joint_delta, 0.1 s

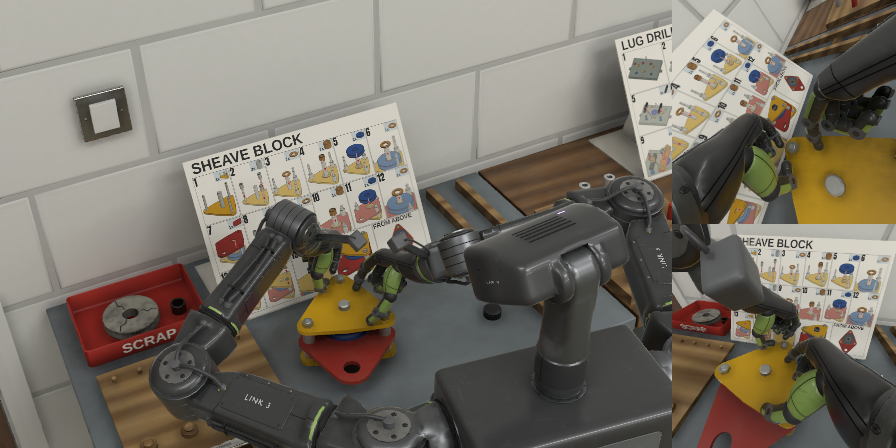R joints 100 16 -89 113 -126 67 -64, 433 130 95, 1 57 -82, 100 3 3, 48, tips 22 4 123, 15 90 124, 7 44 74, -10 40 66, -22 39 60. L joints 87 50 -69 102 81 -73 17, 522 171 81, 0 0 -100, -82 57 0, 11, tips 17 -29 107, 18 -65 108, 7 -43 74, -10 -40 66, -21 -39 60. Torso joints 310. Base. Camera -752 471 1178, 78 -20 -60, -28 -96 -5

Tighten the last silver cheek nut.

R489493488492508500498485t494502500i496496500m500500500r500500500l500500500 L500502501545490492542499t500499500i500499500m500500499r500500500l500500500 B500500500
